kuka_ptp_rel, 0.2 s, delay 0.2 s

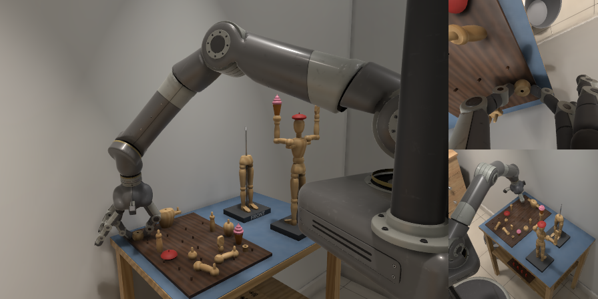R joints -33 62 10 71 -39 48 -37, 646 407 35, 21 -3 -98, 17 99 0, 30, tips 0 -29 176, 30 109 169, 0 24 178, -30 108 169. Torso joints 791. Camera -278 472 454, 91 -36 -19, -37 -93 -3

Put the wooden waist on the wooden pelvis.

PTP_REL {A1 0.01, A2 -3.08, A3 0.10, A4 2.07, A5 0.17, A6 1.42, A7 -0.21}
GRIP(14.4)
SET_thumb({thumb_x 0.0, thumb_y -3.0, thumb_z 0.0})
SET_index({index_x 0.0, index_y -2.9, index_z 1.2})
SET_middle({middle_x 0.0, middle_y 3.3, middle_z 0.4})
SET_ring({ring_x 0.0, ring_y -3.2, ring_z 0.8})
